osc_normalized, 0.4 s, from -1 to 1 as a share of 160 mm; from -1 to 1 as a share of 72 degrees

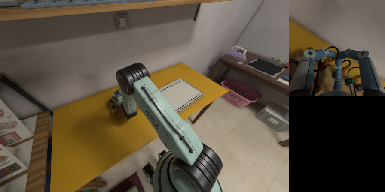R 633 50 113, 100 0 -9, 0 -100 10, 4, tips 0 -11 132, 7 6 132, -5 8 132. Base. Head -34 49. Camera 38 166 713, 55 -37 -75, -56 -83 0

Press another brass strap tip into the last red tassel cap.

[0.025, 0.040, 0.035, 0.000, 0.000, 0.000, 1.00, 0.000, 0.000, 0.000, 0.000, 0.000, 0.000, 0.000, 0.000, 0.000, 0.000, 0.000, 0.000, 0.000, 0.000]
